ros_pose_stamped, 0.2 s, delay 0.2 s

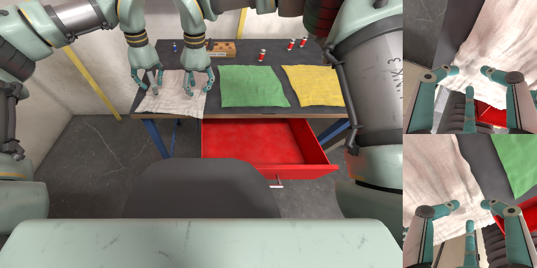R 547 16 851, -1 0 -100, -90 -43 1, 46, tips 0 -31 146, 27 16 147, -27 16 147. L 556 180 852, 0 0 -100, 82 -57 -1, 47, tips 0 31 147, 27 -16 146, -27 -16 146. Base. Head 0 55. Camera 112 -2 1188, 56 0 -83, 0 -100 0
right_pose: {position: {x: 0.5470, y: 0.0163, z: 0.8509}, orientation: {x: 0.845, y: -0.535, z: -0.005, w: 0.004}}
right_gripper: {position: 0.0463}
right_thumb: {thumb_x: 0.0000, thumb_y: -0.0309, thumb_z: 0.1462}
right_index: {index_x: 0.0271, index_y: 0.0159, index_z: 0.1466}
right_middle: {middle_x: -0.0269, middle_y: 0.0158, middle_z: 0.1465}
left_pose: {position: {x: 0.5561, y: 0.1796, z: 0.8517}, orientation: {x: -0.887, y: -0.463, z: 0.001, w: 0.003}}
left_gripper: {position: 0.0471}
left_thumb: {thumb_x: 0.0000, thumb_y: 0.0314, thumb_z: 0.1466}
left_index: {index_x: 0.0273, index_y: -0.0157, index_z: 0.1463}
left_middle: {middle_x: -0.0273, middle_y: -0.0160, middle_z: 0.1464}
base: {forward: 0.0000, left: 0.0000, turn_left: 0.000}
head: {pan: -0.002, tilt: 0.961}

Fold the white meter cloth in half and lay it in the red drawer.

right_pose: {position: {x: 0.5775, y: 0.0159, z: 0.8524}, orientation: {x: 0.834, y: -0.552, z: -0.004, w: 0.002}}
right_gripper: {position: 0.0459}
right_thumb: {thumb_x: 0.0000, thumb_y: -0.0307, thumb_z: 0.1461}
right_index: {index_x: 0.0272, index_y: 0.0157, index_z: 0.1466}
right_middle: {middle_x: -0.0267, middle_y: 0.0155, middle_z: 0.1464}
left_pose: {position: {x: 0.6003, y: 0.1794, z: 0.8528}, orientation: {x: -0.895, y: -0.447, z: 0.001, w: 0.004}}
left_gripper: {position: 0.0470}
left_thumb: {thumb_x: 0.0000, thumb_y: 0.0318, thumb_z: 0.1464}
left_index: {index_x: 0.0277, index_y: -0.0162, index_z: 0.1465}
left_middle: {middle_x: -0.0275, middle_y: -0.0160, middle_z: 0.1464}
base: {forward: 0.0001, left: 0.0001, turn_left: 0.000}
